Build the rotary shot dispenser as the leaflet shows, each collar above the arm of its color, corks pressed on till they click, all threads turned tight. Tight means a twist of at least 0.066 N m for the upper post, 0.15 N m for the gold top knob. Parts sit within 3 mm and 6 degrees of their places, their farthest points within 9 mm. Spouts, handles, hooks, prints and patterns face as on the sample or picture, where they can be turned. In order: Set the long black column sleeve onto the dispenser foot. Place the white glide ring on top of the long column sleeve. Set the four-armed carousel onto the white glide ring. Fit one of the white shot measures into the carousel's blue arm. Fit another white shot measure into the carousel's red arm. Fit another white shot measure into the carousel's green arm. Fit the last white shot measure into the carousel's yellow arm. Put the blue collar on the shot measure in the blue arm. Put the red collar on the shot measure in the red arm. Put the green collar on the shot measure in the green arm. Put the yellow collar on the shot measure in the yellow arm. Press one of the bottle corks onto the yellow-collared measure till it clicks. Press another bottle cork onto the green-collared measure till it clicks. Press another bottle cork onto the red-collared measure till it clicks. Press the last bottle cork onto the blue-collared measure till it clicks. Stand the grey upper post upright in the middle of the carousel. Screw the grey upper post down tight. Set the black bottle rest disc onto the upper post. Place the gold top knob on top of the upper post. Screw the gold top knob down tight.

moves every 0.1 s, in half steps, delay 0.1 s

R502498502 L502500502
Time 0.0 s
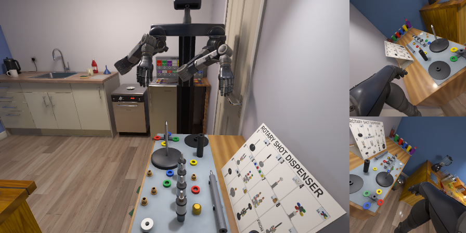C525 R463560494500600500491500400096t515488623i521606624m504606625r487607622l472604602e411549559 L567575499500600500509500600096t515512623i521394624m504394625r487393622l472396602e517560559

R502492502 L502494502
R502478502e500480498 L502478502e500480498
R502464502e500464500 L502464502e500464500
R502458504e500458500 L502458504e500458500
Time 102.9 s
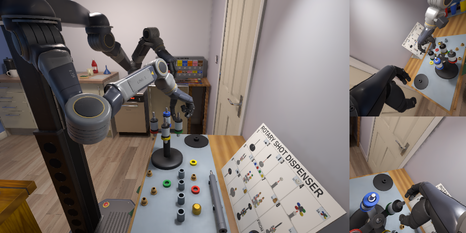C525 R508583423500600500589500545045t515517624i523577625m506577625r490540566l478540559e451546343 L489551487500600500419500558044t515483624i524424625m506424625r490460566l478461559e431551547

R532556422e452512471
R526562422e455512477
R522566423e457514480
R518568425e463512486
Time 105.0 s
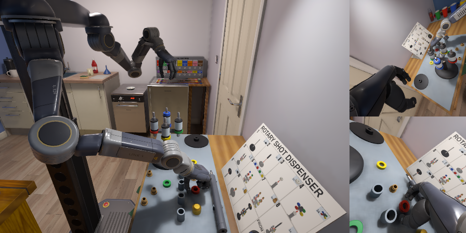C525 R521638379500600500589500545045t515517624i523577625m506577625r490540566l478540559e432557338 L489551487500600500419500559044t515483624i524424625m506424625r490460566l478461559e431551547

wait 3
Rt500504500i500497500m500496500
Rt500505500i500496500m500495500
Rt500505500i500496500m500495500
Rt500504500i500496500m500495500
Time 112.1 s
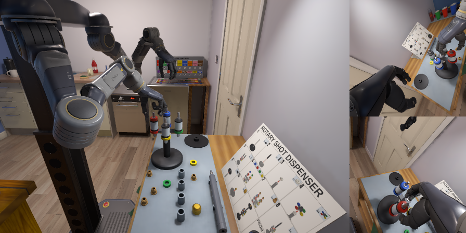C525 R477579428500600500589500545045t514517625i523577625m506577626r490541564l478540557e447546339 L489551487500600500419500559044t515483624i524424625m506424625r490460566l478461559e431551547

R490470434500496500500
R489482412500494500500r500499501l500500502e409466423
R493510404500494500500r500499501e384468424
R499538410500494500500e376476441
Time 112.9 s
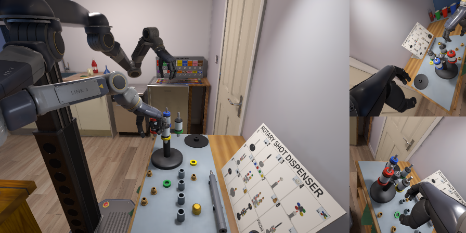C525 R478589396500600500586500552045t514517625i523577625m506577626r490540566l479539560e413537318 L489551487500600500419500559044t515483624i524424625m506424625r490460566l478461559e431551547

R530594466500496500500
R532594472500496500500
R533594478500496498500
R533594482
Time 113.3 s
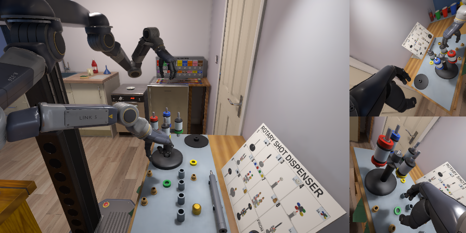C525 R486610390500600500584500555045t514517625i523577625m506577626r490540566l479539560e411540319 L489551487500600500419500559044t515483624i524424625m506424625r490460566l478461559e431551547

R529592486500498500500
R524584491
R514562495
R506538500500500498500
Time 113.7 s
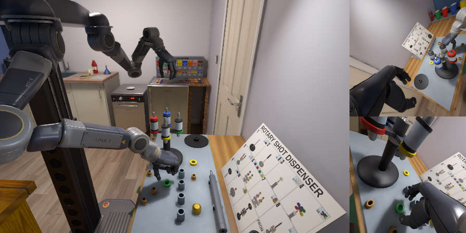C525 R492630387499600500583500556045t514517625i523577625m506577626r490540566l479539560e418545323 L489551487500600500419500558044t515483624i524424625m506424625r490460566l478461559e431551547

R500516500 L496498500
hold
R498498498
hold
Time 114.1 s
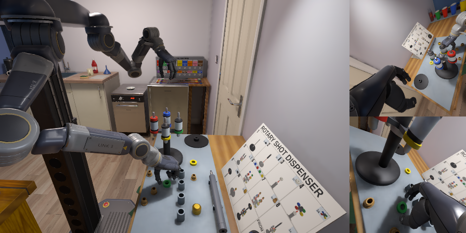C525 R492633387500600500583500556045t514517625i523577625m506577626r490540566l479539560e419548325 L489551487500600500419500559044t515483624i524424625m506424625r490460566l478461559e431551547

R500502500
R498518500
R498532500
R498524500
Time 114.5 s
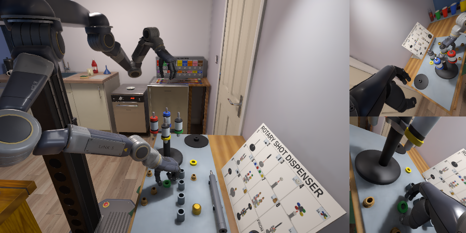C525 R493636387500600500583500556045t514517625i523577625m506577626r490540566l479539560e419548325 L489551487500600500419500559044t515483624i524424625m506424625r490460566l478461559e431551547

hold
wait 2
Rt501505500i500496500m501495500
hold
Rt500505500i500496500m500495500
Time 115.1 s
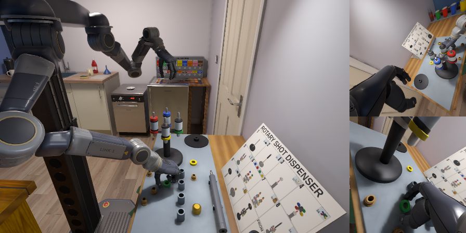C525 R493638387500600500583500556044t515517625i523576625m506577626r490540566l479539560e419550326 L489551487500600500419500559044t515483624i524424625m506424625r490460566l478461559e431551547

Rt500505500i500496501m500494500
Rt500504500i500496501m500494500
Rt500505500i500495500m500494500
Rt500505500i500493500m500494500
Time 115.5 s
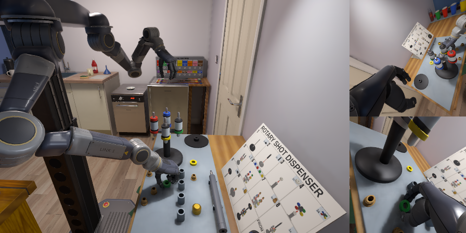C525 R493638387500600500583500556031t515523625i524571626m506569626r490540566l479539560e419550326 L489551487500600500419500559044t515483624i524424625m506424625r490460566l478461559e431551547

Rt500500499i500493500m500499500
Rt500502499i500498499m500498499
Rt501511498i499497499m500495498r500500499l500500499
Rt502519496i499495498m499492497r500500497l501500497
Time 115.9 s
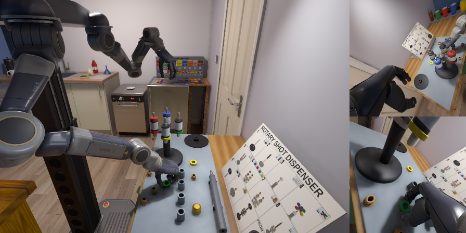C525 R493638387500600500583500556028t515523624i524566626m506566626r490540566l479539560e419550326 L489551487500600500419500559044t515483624i524424625m506424625r490460566l478461559e431551547

Rt501517496m499493497
R498490500t501516496i499492498m500492497r500500497
R498476502m500491497r500500497l501500498
R500452504l501500498
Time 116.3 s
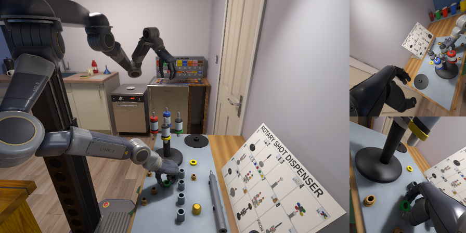C525 R493637387500600500583500556025t516526624i524567626m506566625r490540563l479539557e419549326 L489551487500600500419500559044t515483624i524424625m506424625r490460566l478461559e431551547

R504428508t500516496r500500497l500500498e507470482
R511410513i499492498r500500497l500500498
R513404521t500517495l500500498
R518402527i499491497m500490496r500501497l500501498
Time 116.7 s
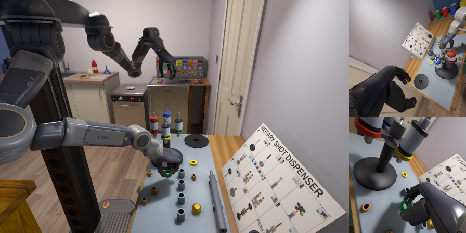C525 R494623388500600500583500556025t515526624i524566626m506566626r490540560l479539554e420544323 L489551487500600500419500559044t515483624i524424625m506424625r490460566l478461559e431551547

R520404533t501518495l500501498
R520406539500498500500e548464499
R520408543t502519495r499501499l500501499
R521410547l500501499
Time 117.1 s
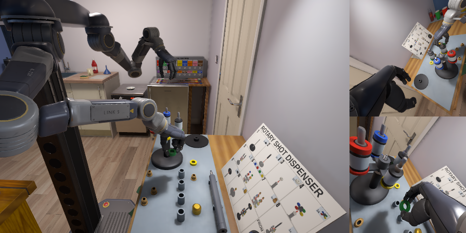C525 R499602395500600500583500556025t515526624i524566625m506566625r490541557l479540552e427537321 L489551487500600500419500558044t515483624i524424625m506424625r490460566l478461559e431551547

R519414553t502520494r499501499
R517418559m499490496r500501499l500501499e569466522
R514424565i498491498m499489496r500502499e574462530
R510432574500498500500t501521494
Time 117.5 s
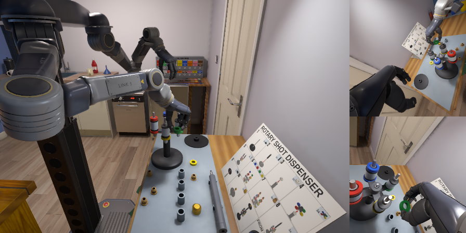C525 R503583407500600500583500556025t515526624i524566625m506566625r490542556l478541551e440530325 L489551487500600500419500558044t515483624i524424625m506424625r490460566l478461559e431551547

R505442580
R500462574
R495484558
R494502536e526498527
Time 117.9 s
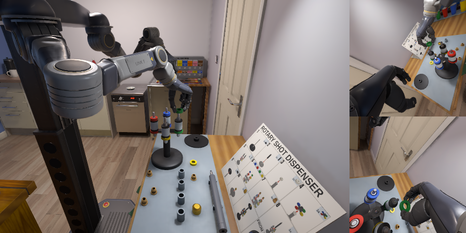C525 R505571423500600500582500557025t515526624i523566626m506566625r490543556l478542551e455525334 L489551487500600500419500559044t515483624i524424625m506424625r490460566l478461559e431551547

R495512514
R496514500
R498508496
hold
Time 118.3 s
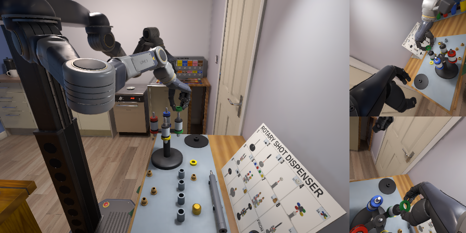C525 R504572428500600500582500557025t515526624i523566626m506566625r490543556l478542551e458526338 L489551487500600500419500559044t515483624i524424625m506424625r490460566l478461559e431551547

hold
hold
R498508500
R496516500
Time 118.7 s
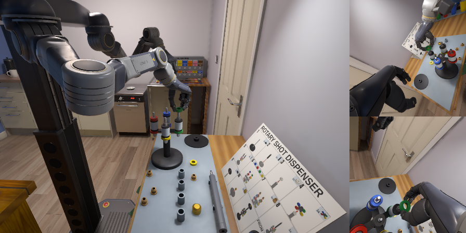C525 R505573428500600500582500557025t515526624i523566626m506566625r490543556l478542551e458526338 L489551487500600500419500559044t515483624i524424625m506424625r490460566l478461559e431551547

R496520500
R498520498
R498520498
R498520498
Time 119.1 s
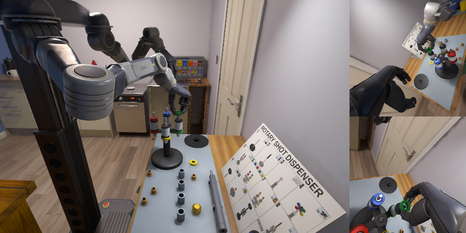C525 R504577428500600500582500557025t515526624i523566626m506566625r490543556l478542551e457528338 L489551487500600500419500559044t515483624i524424625m506424625r490460566l478461559e431551547

R498520500
R498520500
R498518500
R498514498e500502500
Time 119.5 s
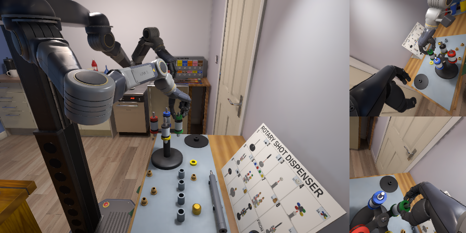C525 R505582428500600500582500557025t515526624i523566626m506566625r490543556l478542551e457531339 L489551487500600500419500559044t515483624i524424625m506424625r490460566l478461559e431551547

R496508498
hold
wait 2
Rt500510498i500495499m500494499
Rt500500501i500499500m500499500
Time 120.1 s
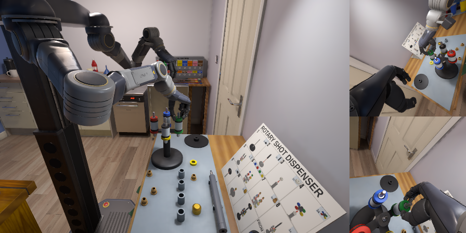C525 R504584428500600500582500557025t515526624i523566626m506566625r490543556l478542551e456532338 L489551487500600500419500559044t515483624i524424625m506424625r490460566l478461559e431551547

Rt500498500i500502500m500501500
Rt500498500i499503500m500503500
Rt500497499i500504500m500504500
Rt500493500i500508500m500508500r500499502l500499501
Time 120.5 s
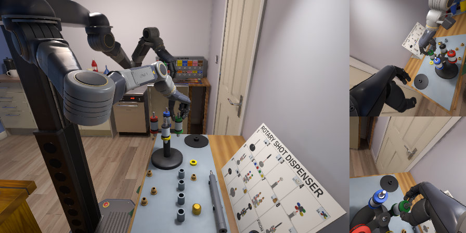C525 R504584428500600500582500557029t515524625i523568626m506568626r490543556l478542551e456532338 L489551487500600500419500559044t515483624i524424625m506424625r490460566l478461559e431551547

Rt500493500i500508500m500508500r500497504l501497503
Ri500506500r500499505l500499504
Rr500499503l500499503
Rr500501504l501499506
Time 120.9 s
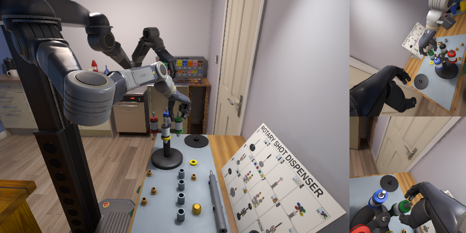C525 R504584428500600500582500557044t515517625i523576626m506576626r490541559l478540553e456532338 L489551487500600500419500559044t515483624i524424625m506424625r490460566l478461559e431551547

hold
Rr500501503
R498490500r500500502
R498476500
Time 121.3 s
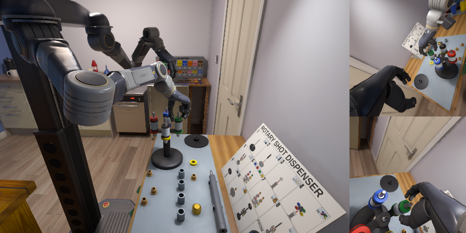C525 R504584428500600500582500557046t515516625i523577626m506577626r490542563l479539559e456532338 L489551487500600500419500559044t515483624i524424625m506424625r490460566l478461559e431551547

R500474496500496500500r500499501
R506484492500490500500r500499501
R513502485500482500500
R523524479500474500500r500499501
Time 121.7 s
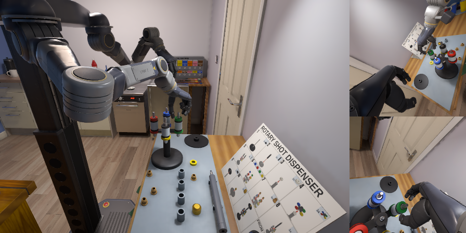C525 R505579428500600500580500560046t515516625i523577626m506577626r490541565l479539559e457529338 L489551487500600500419500559044t515483624i524424625m506424625r490460566l478461559e431551547

R529540474500466500500
R531550474500464500500
R531558476500462500500
R529564478500462498500e503526516
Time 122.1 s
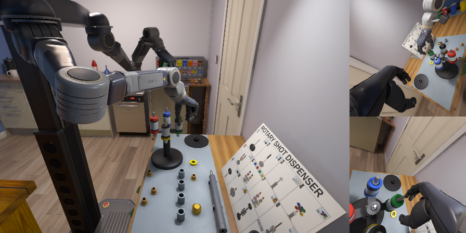C525 R511587423500600500564501577046t515516625i523577626m506577626r490540566l479539559e455530336 L489551487500600500419500559044t515483624i524424625m506424625r490460566l478461559e431551547

R529568480500462498500e505534524
R527576484500460500500e510546537
R524584493500460500500e513552551
R520594499500462498500e516552563
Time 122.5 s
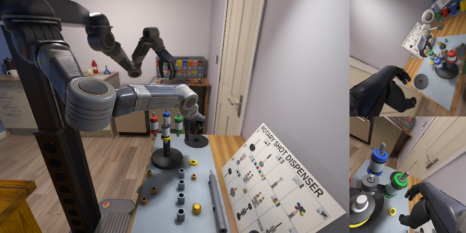C525 R518603419499600500539501592046t515516625i523577626m506577626r490540566l479539559e456537341 L489551487500600500419500558044t515483624i524424625m506424625r490460566l478461559e431551547

R514600501500468498500e518548569
R508600506500474498500e516542571
R504582504500484498500e514532563
R500556502500492498500
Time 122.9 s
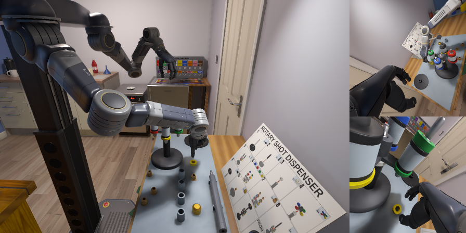C525 R522625419499600500516500599046t515516625i523577626m506577626r490540566l479539559e459548356 L489551487500600500419500558044t515483624i524424625m506424625r490460566l478461559e431551547

R498530498
R498512498
hold
R498498498
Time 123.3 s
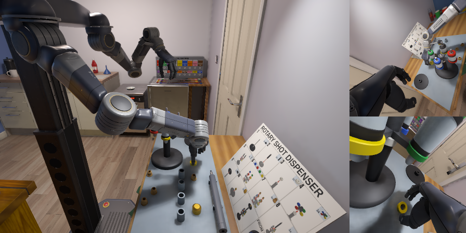C525 R522633420500600500512500599046t515516625i523577626m506577626r490540566l479539559e460551362 L489551487500600500419500559044t515483624i524424625m506424625r490460566l478461559e431551547

hold
R498508498
R498526500
R498528500
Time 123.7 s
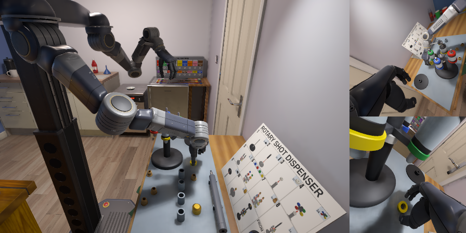C525 R523635420500600500512500599046t515516625i523577626m506577626r490540566l479539559e460551362 L489551487500600500419500559044t515483624i524424625m506424625r490460566l478461559e431551547

R496514500
R498502498
hold
hold
Rt500506500i500494500m501494500
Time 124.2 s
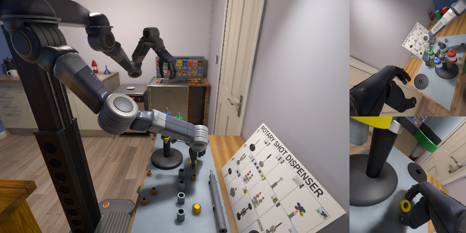C525 R523638420500600500512500599046t515516625i523577626m506577626r490540566l479539559e460553365 L489551487500600500419500559044t515483624i524424625m506424625r490460566l478461559e431551547

hold
Ri500494500m500494500
Rt500505500i500494500m500494500
Rt500505500i500494500m500494500
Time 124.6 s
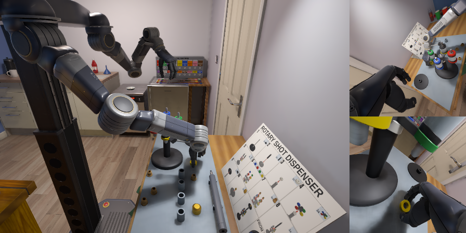C525 R523638420500600500512500599034t515522625i523571626m506571626r490540566l479539559e460553365 L489551487500600500419500559044t515483624i524424625m506424625r490460566l478461559e431551547

Rt500505500i500494500m500494500
Rt500501499i500493499m500493499
Rt500506499i500497499m500497499
Rt501515496i499495498m500495497r500500498l500501498
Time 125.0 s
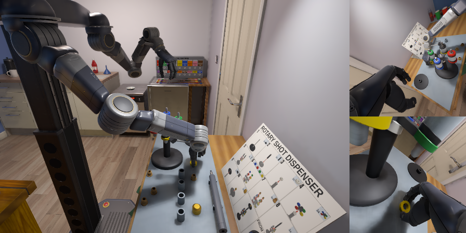C525 R523638420500600500512500599027t515522625i524565626m506565626r490540566l479539559e460553365 L489551487500600500419500559044t515483624i524424625m506424625r490460566l478461559e431551547

Rt502523493i499493497m499493496r500500497l501500497
R496488498t502522494i499491497m499491496
R496472498i499490497m499489496r500500497l501500497
R496446496500502500500r500500497
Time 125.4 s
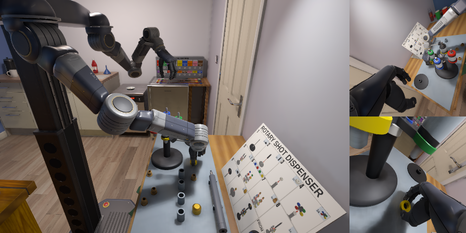C525 R522636420500600500512500599024t515527624i524565625m506566625r490540563l479539557e460553364 L489551487500600500419500559044t515483624i524424625m506424625r490460566l478461559e431551547

R494420492500506500500l500500498e497468444
R487402487500510500500r500500497l500500498e494458430
R483394481500514500500e488456431
R477394479500516500500r500501497l500501498e482456433
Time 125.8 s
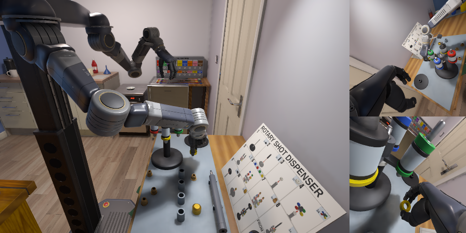C525 R521618418500600500518500598024t516526624i524565625m505566625r490540560l479539554e458546352 L489551487500600500419500559044t515483624i524424625m506424625r490460566l478461559e431551547

R473394480500518500500e480452437
R467396482500522502500e479448441
R461398484502524502500t501519495r499501499l500501499e473446443
R451402489502526502500e471446448
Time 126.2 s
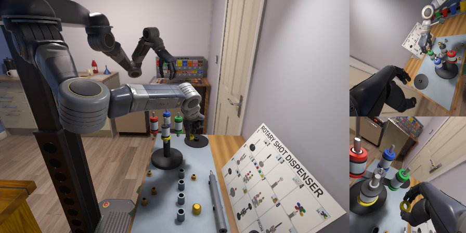C525 R515595413501600500533500594024t516526624i524565625m505566625r490541558l479540552e453536337 L489551487500600500419500559044t515483624i524424625m506424625r490460566l478461559e431551547

R442406493500528502500e469444452
R432414500500530502500r500501499l500501499e470444460
R422426506500530500500
R423448512500526500500
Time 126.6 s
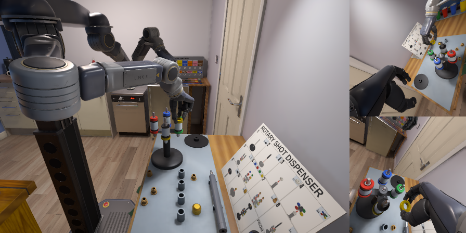C525 R502576412501600500552500585024t515526624i524565625m505566625r490542557l478541551e446523326 L489551487500600500419500559044t515483624i524424625m506424625r490460566l478461559e431551547

R435472516500520502500
R457494512502512502500
R480510505e496502498
R494514502
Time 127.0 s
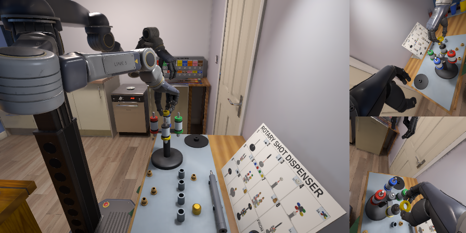C525 R490571414501600500563499578024t515526624i524565625m505566625r490542556l478542551e442519322 L489551487500600500419500558044t515483624i524424625m506424625r490460566l478461559e431551547

R498508500498500502500
hold
R496498500500500500500
hold
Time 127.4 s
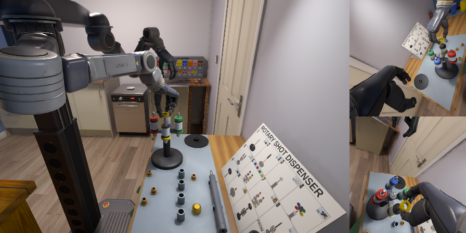C525 R490573414500600500563501578024t515526624i524565625m505566625r490542556l478542551e442519323 L489551487500600500419500559044t515483624i524424625m506424625r490460566l478461559e431551547

R496504500
R498512502t500520494m501489496r500501499
R498518502
R498520502
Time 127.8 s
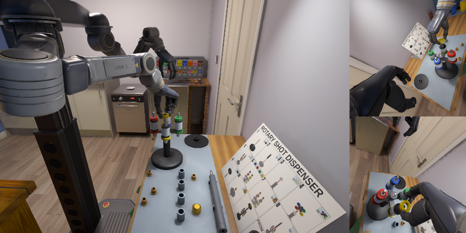C525 R490574415500600500563500578024t515526624i524565625m506566626r490543556l478542551e442520323 L489551487500600500419500559044t515483624i524424625m506424625r490460566l478461559e431551547

R498520500
R498520500
R496520500
R496520500
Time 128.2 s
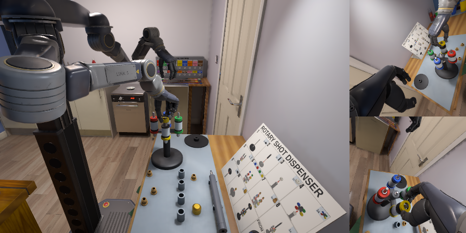C525 R490579415500600500563500578024t515526624i524565625m507566626r490543556l478542551e442523323 L489551487500600500419500559044t515483624i524424625m506424625r490460566l478461559e431551547

R498520500
R498518498
R498516498
hold
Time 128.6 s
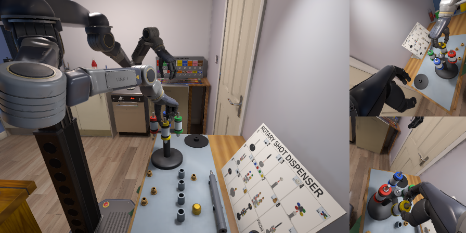C525 R490583415500600500563500578024t514526624i524564625m507566626r490543556l478542551e441525324 L489551487500600500419500559044t515483624i524424625m506424625r490460566l478461559e431551547

R498500500t503520494
hold
hold
Rt501510498i499495499m499494498
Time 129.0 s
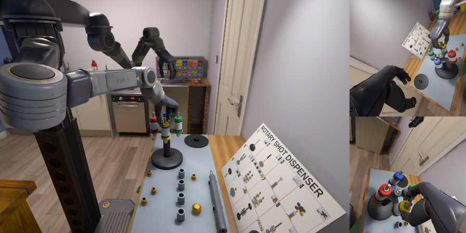C525 R490584415500600500563500578024t515526624i524564625m507566626r490543556l478542551e441526324 L489551487500600500419500559044t515483624i524424625m506424625r490460566l478461559e431551547

Rt499500500i500499500m500500501
Rt499498500i500501500m500502500
Rt499498500i500503500m501503500
Rt500497500i500504500m500504499
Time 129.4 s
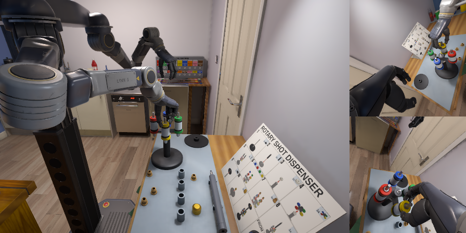C525 R490584415500600500563500578028t514524624i524565625m507567626r490543556l478542551e441526324 L489551487500600500419500559044t515483624i524424625m506424625r490460566l478461559e431551547

Rt500493500i500509500m500509500r500499502l500499501
Rt501494500i500509500m499508500r500497503l501497503
Rr500498506l501498505
Rr500499504
